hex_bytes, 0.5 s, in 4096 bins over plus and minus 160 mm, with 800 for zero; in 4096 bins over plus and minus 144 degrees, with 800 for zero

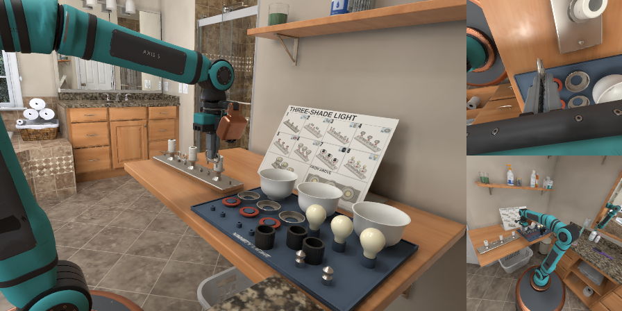R -50 216 802, 0 100 -1, 76 0 65, 5. Base. Camera 1156, 1 26 97, 100 -5 0

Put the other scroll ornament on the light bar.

CBCA906B58027FF7EBFFF800800800
